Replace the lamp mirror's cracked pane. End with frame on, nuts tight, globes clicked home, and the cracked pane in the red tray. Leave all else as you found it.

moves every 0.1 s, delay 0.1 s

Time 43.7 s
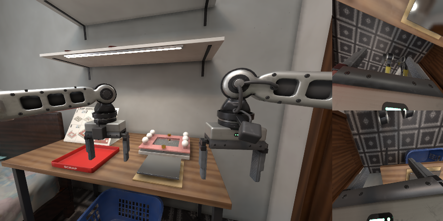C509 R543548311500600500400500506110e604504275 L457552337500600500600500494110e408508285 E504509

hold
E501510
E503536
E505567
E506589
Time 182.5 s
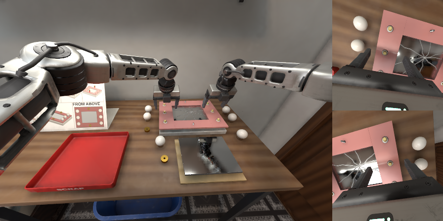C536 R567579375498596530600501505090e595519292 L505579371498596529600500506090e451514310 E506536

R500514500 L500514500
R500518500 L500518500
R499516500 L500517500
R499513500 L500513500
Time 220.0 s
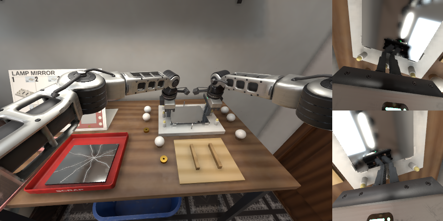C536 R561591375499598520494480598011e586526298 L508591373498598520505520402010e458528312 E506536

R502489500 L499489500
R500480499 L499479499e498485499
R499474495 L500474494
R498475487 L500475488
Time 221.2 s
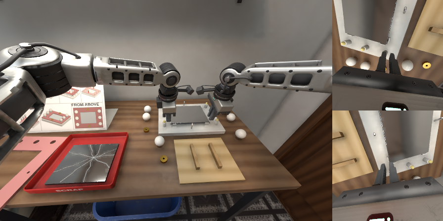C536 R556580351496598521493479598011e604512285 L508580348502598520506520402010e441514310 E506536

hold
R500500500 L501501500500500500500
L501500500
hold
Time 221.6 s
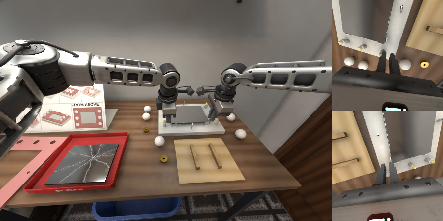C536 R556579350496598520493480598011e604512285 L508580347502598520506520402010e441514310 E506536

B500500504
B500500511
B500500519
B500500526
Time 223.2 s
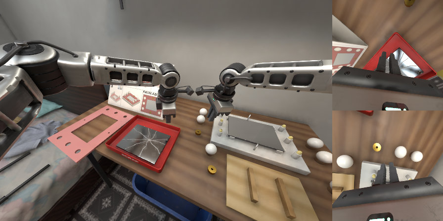C536 R555580350496598520493480598011e603512286 L507580347501598520507520402010e441514309 E506536

L499500500 B500500585
B500500584
B500500584
B500500582
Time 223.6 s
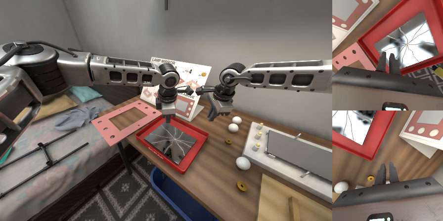C536 R555580350496598520493480598011e604512286 L507580347502598520507520402010e440514309 E506536

B500500580
B500500577
B500500574
L501500500 B500500570
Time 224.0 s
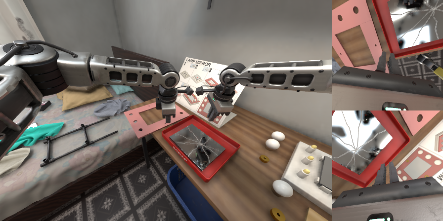C536 R555580350496598520493480598011e604512286 L507580347502598520507520402010e440514309 E506536

B500500565
B500500559
B500500553
B500500547
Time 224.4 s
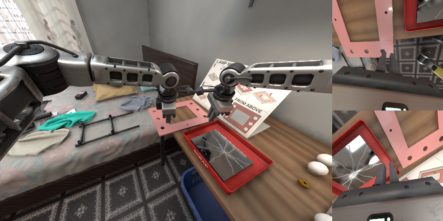C536 R555580350496598520493480598011e604512286 L508580347502598520507520402010e441514309 E506536

B500500540
R501500499 L501500500 B500500533
B500500526
R501500500 B500500519
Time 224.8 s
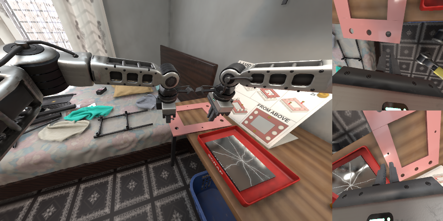C536 R556580350496598520493480598011e604512285 L508580347502598520507520402010e441514309 E506536

B500500511
R501500500 L501500500500501500500
hold
hold
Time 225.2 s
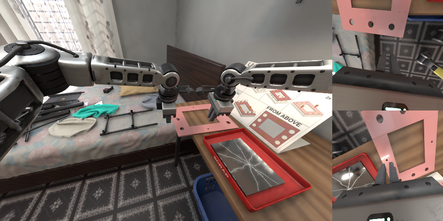C536 R556580350496598520493480598011e604512285 L508580347502598520506520402010e441514310 E506536

hold
R504500505500506501540 L503500505500490498540
R509500510500513503540 L507500510501479497540
R516500518500523505540 L510500516502469495540
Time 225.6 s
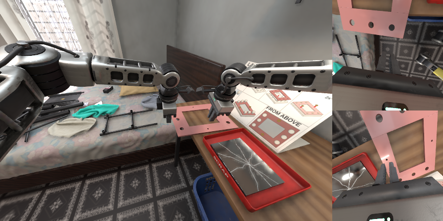C536 R557579351496598520496480598023e604512286 L508579348502598520511520403013e442514310 E506536

R522500525501531507540 L512500519502463493540
R524500529501536508500 L513500520502460492537e523501501
R525500530501537509500 L514500520503459492500e525500500
R525500530501537510500 L513499521503459492500e525504500
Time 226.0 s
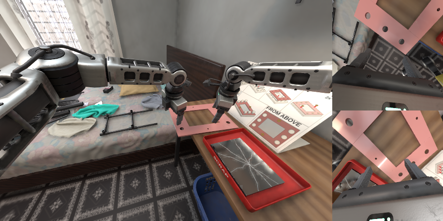C536 R565580361495597522538481590091e603514287 L513580355499597523560519422090e450515311 E506535

R526500530501537510500 L513500521503460491500e525505499
R525500530501537510500 L513500521504460491500
R524500528501536509500 L513500520504461491500
R522501525501532508500 L512501518504464491500
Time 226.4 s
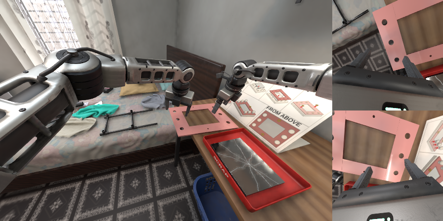C536 R576579374494596526583490556091e599518291 L519579365496596526595511471090e461517310 E506536

R518502521501526507500 L510502516504469492500
R511508514501516505500 L506508510503480495500
R505513506501507502500 L503513505501490498500
R502510502 L501510502
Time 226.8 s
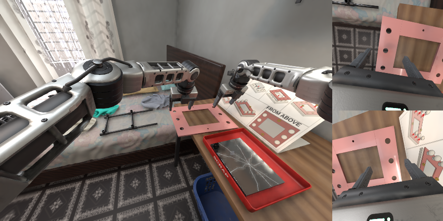C536 R583581382494596528598500521091e592523295 L523581371495596529599501515090e471522309 E506536

hold
hold
hold
R501508500 L499509500501500500500
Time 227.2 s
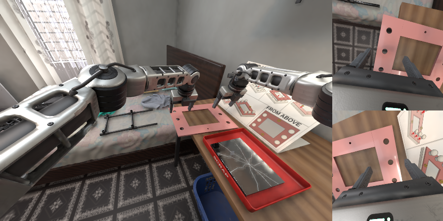C536 R584584383494595529598500519091e592525295 L523583371494596529598501518090e472524309 E506535

R501517500 L499518500
R501524500 L499524500500500499500
R500525500 L500524500e501510501
R500522500 L500522500
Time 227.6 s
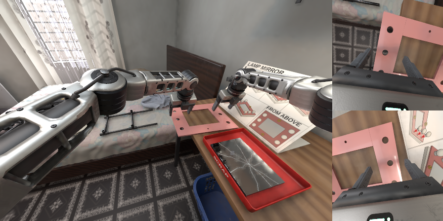C536 R584590383494596529598500519091e591528295 L523590371495595529598500518090e471527309 E506536

R500518500 L501518500
R499512500 L500513500
R499508500 L500508500
R500504500 L500504500
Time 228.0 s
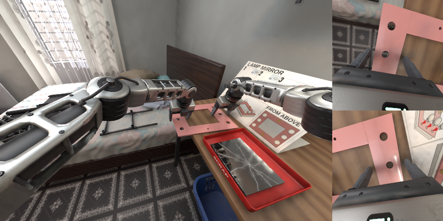C536 R584598383494596529598500519091e591532296 L523598371495596529598500518090e472531309 E506536

hold
hold
hold
R500500500500500500473 L499500500500500500474
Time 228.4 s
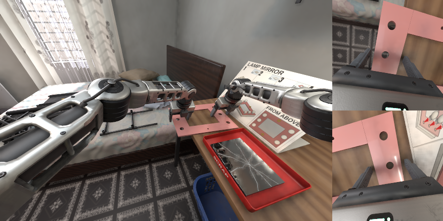C536 R584599383494595529598500519091e591533296 L523599371495595529598500518090e472531309 E506536

hold
hold
hold
R500497500 L500497500
R500493500500501500500 L500493500
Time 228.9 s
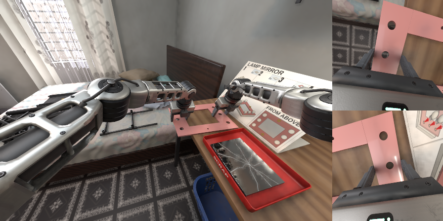C536 R584599383494595529598500519073e591533296 L523599371495596529598499518073e472531309 E506536

R500485500 L500486500500500501500
R500477500 L500478500
R500470499 L500471499
R500466497 L500466496
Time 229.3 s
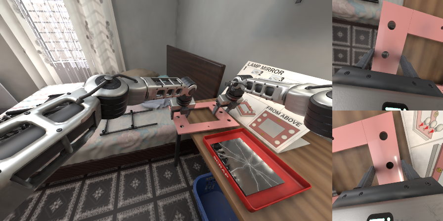C536 R584594383494596529598500519073e591530296 L523593371495596529598500518073e471528309 E506536

R499467490 L499469489e491476499
R498475480e523475484 L497477479e483475501
R497486469e531476477 L496487468e478478501
R496494461e534481472 L496495460e478481500
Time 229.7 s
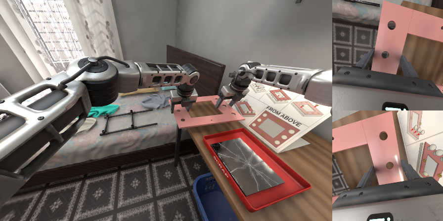C536 R583581378495595529598500519073e598521291 L523581367495595529598499518073e467519309 E506536

R496499456499501501500e533485470 L496499456e480483499
R496499453e531488469 L495500454e481485498
R495499454e528491469 L494500455e484486497
R495499455 L495500456e488488497
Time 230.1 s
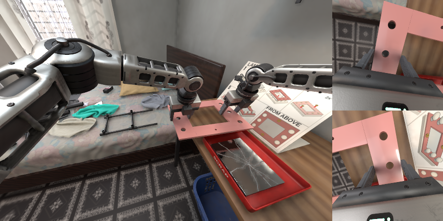C536 R582580360496595530598498518073e612513279 L521580349495595530598500518073e458511309 E506535

R496499462 L496500463e492490497
R498499473 L497500473
R499499484 L498501485
L498501494
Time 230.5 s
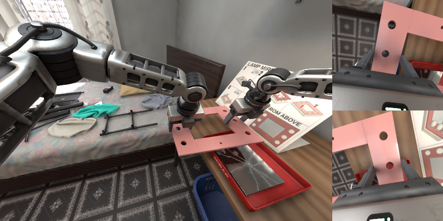C536 R580580345496595529598499518073e620511269 L520580333494595529598500518073e454507308 E506535

R500499499
hold
hold
B500500498
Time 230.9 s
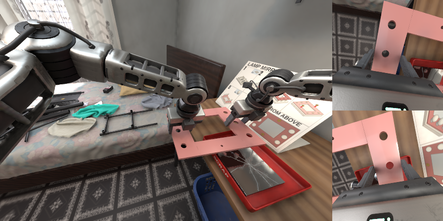C536 R580580343496596529598499518073e620511268 L519580331494596529598500518073e453507308 E506536

B500500493
B500500485
B500500477
R501498500 L500500501 B500500469
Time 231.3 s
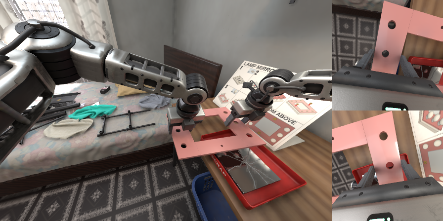C536 R580580343496596529598499518073e620511269 L519580331495596529598500518073e453507307 E506536

B500500462
R501499500 B500500455
R501499500 L500501501 B500500448
B500500442
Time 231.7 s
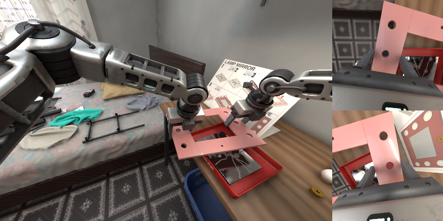C536 R580580343496596529598499518073e620511270 L519580331494596529598500518073e452507307 E506536

B500500437
R501498500 L500500501 B500500432
B500500427
L500500501500500500500 B500500423
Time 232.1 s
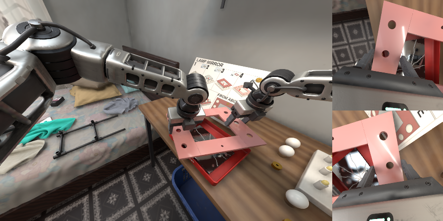C536 R580580343496596529598499518073e619511271 L520580331495596529598500518073e451507306 E506536

B500500420
B500500418
B500500417
B500500416
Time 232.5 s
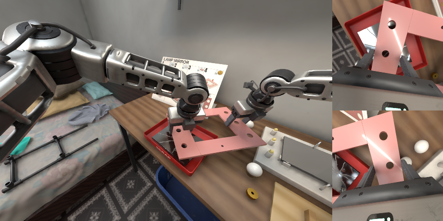C536 R580580343496596529598499518073e619511271 L520580331495596529598500518073e451507306 E506536

B500500416
B500500416
B500500418
B500500420
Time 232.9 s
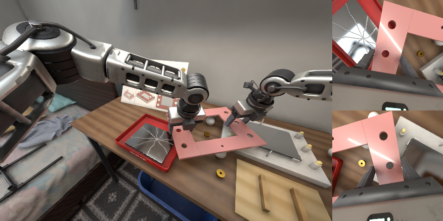C536 R580580343496596529598499518073e619511271 L520580331495596529598500518073e451507306 E506536

B500500423
B500500427
B500500432
B500500437
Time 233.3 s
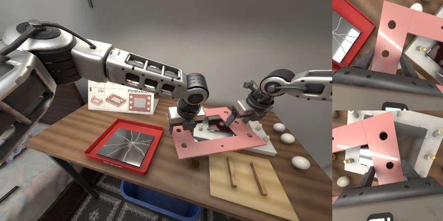C536 R580580343496596529598499518073e619511270 L520580331495596529598500518073e452507307 E506536

B500500442
B500500448
B500500454
B500500461
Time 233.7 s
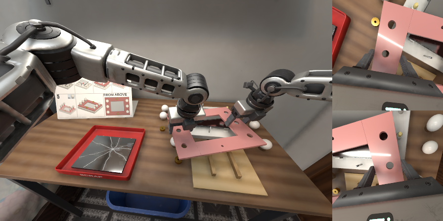C536 R580580343496596529598499518073e620511269 L520580331495596529598500518073e452507307 E506536

R499499501 L498500501 B500500469
B500500477
B500500485
R499498501 B500500493
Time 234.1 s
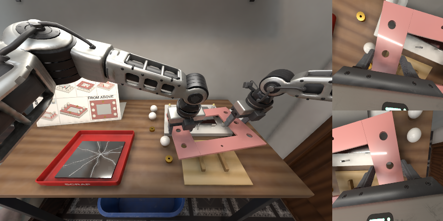C536 R580580343496596529598499518073e620511268 L519580331494596529598500518073e453507308 E506536

hold
L499501501
R500499500
hold
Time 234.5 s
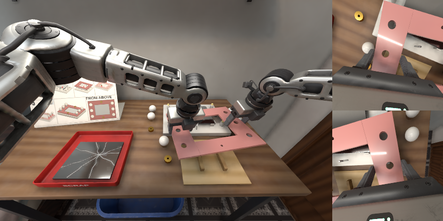C536 R580580343496596529598498518073e620511268 L519580332495596529598500518073e453507308 E506536

L499500500
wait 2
R498499507500501500500 L498500510500501500500
R496499516500503500500 L495500522500503500500
R493500526500504500500 L492500535500504500500
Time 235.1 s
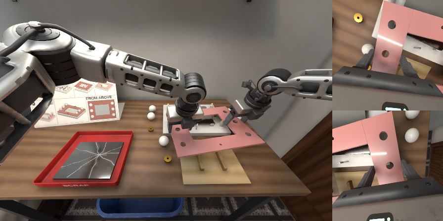C536 R579580345497596529599498517073e620511269 L519580334495596529599500517073e453507308 E506535

R492499532500505500500 L490499542500505500500
R490499535501506500500 L489499547500506500500
R491499535501506500500 L490499547500506500500e501510503
R491499535501505500500 L491499546501505500500e505509502
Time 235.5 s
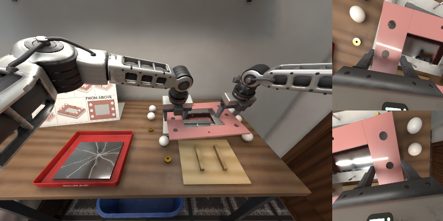C536 R576580359499596529600498509073e611512279 L514580353498596529600500509073e450512310 E506536

R492499533501505500500 L491499544501505500500e507511502
R493499525501505500500 L493500535501504500500
R495499517 L495499524500503500500
R498498509 L498498512
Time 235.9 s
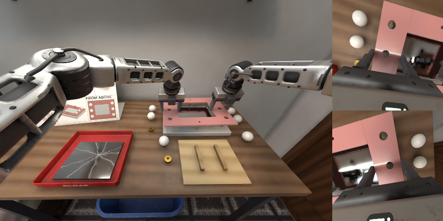C536 R572580371501596529600498502073e600514289 L511580369500596529600500502073e453517311 E506536

R499498503501500500500
hold
R500499499
hold
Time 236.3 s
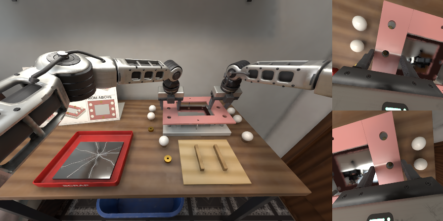C536 R572580373501596529600498501073e598515290 L510580371500596529600500501073e454518311 E506536

hold
R500503499 L500503499
R500507499 L500507498500499500500
R500509499 L500509498
R500508500 L500508499
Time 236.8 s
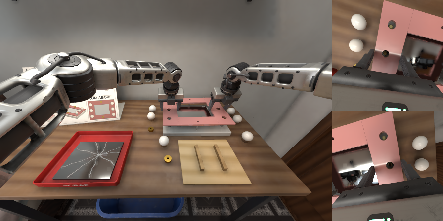C536 R572582372501596529600498502073e598516290 L510582371500596529600500501073e454519311 E506536

R500507500 L500508499
R500507500 L500507500
R500507500 L500507500
R500506500 L500506500
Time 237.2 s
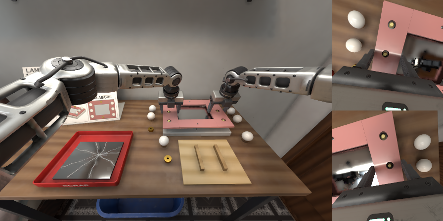C536 R572585372501596529600498502073e598517291 L510585371500596529600500502073e454521311 E506536

R500506500 L500506500
R500505499 L500506499
R500503499 L500504499
R500503500
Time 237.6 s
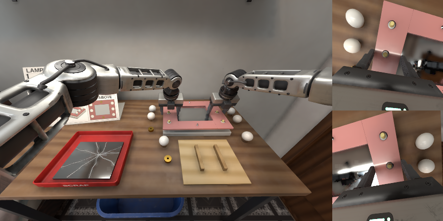C536 R572588372501596530600499502073e598519291 L510588371500596529600500501073e454522312 E506535

hold
hold
R500503500500500499514 L500504500500500500515
hold
hold
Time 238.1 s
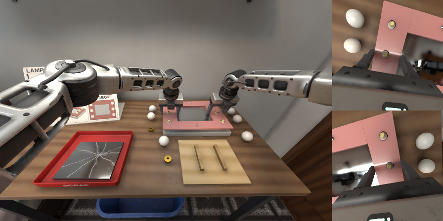C536 R572588373500596529600499502082e598519291 L510588371499596529600500501081e454522312 E506535

hold
R500499500 L500500500
R500488500 L500495500
R499476499500498500500 L500488500
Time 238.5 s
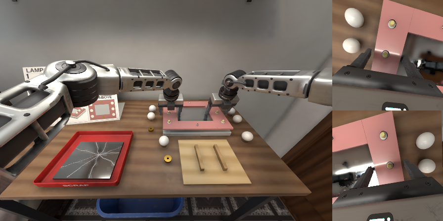C536 R572588372501596529600498502087e598519291 L510588371499596529600500501088e454522312 E506535

R493473494499489497500 L499481499
R486481488498479494500 L498478498e497486498
R480490482497468491500e500487496 L492481496499500500500e492485498
R476497477496460489500 L487486492498500500500
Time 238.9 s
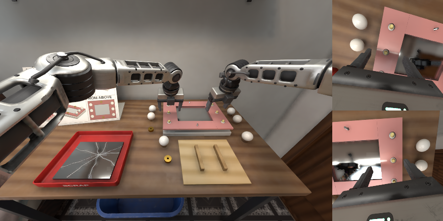C536 R568578369501596528597493523087e599514290 L510580370499596529600500501088e453519311 E506536

R473500475496457488500 L481491489497500500500
R472501475496456489500 L477494487497500500500
R473501475496456489500 L474496484496500500500
R473501476496456490500 L473497483496500500500
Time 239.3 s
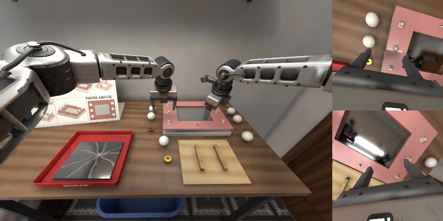C536 R557578358501597523561481577087e598511289 L501577365499597526600500501088e444514310 E506536

R473501475495455491500 L472497483496500500500
R473501475495455491500e494496502 L471497483496500500500
R473501475496455492500e492495503 L471497483496500500500
R473500475496455493500 L471496483496500500500
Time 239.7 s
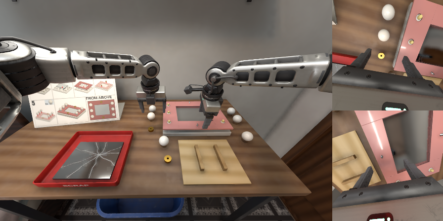C536 R545579347501598518497482598087e596510289 L489575358500598520600500501088e431513307 E506536

R473500475495455493500 L472496483495500500500e474495488
R473501475495455493500 L472497483495500500500
R473501475496455494500 L472497484496500500500
R473501475496455495500 L471496483496499500500
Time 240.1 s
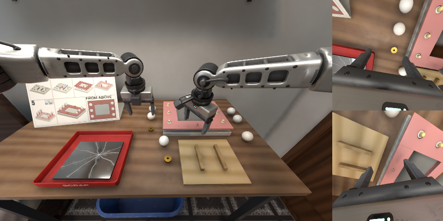C536 R534579337502599512435492576087e593509291 L477574350500599514600500501088e419511302 E506536

R473501476495455496500e485500507 L471496483496500500500
R473501475495455496500 L472496483496500500500
R473500475496455497500 L472497483496500501500
R473501475496455497500 L472496483496500501500
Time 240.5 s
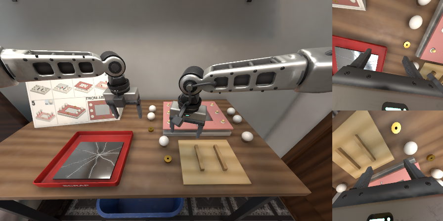C536 R522579326502600507402500519087e587509294 L464572343500600509600500502088e408512295 E506536

R473501475496455498500 L471496483496500500500
R474502476495456498500 L472497484496500500500
R478512479496461499500e482508507 L473497484496500500500e482501482
R483523484497469500500 L476497486496500500500
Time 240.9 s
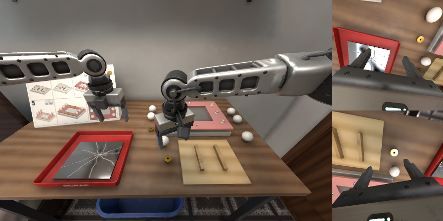C536 R511580315502600502411503455087e580512297 L452571336500600504600500501088e399513288 E506536

R490529490498482500500 L482497489497500500500
R497528497 L488498493
R500517500 L494499496
hold
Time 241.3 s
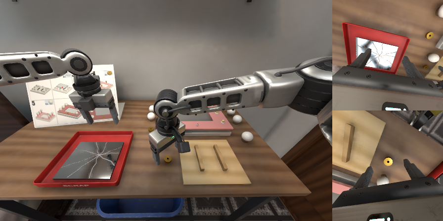C536 R507592312502600500423501436087e575518299 L445570331500600500600500501088e393514282 E506536

hold
R500500500
R500500500500500500460
R500500500500500500460
R500500500500500500477
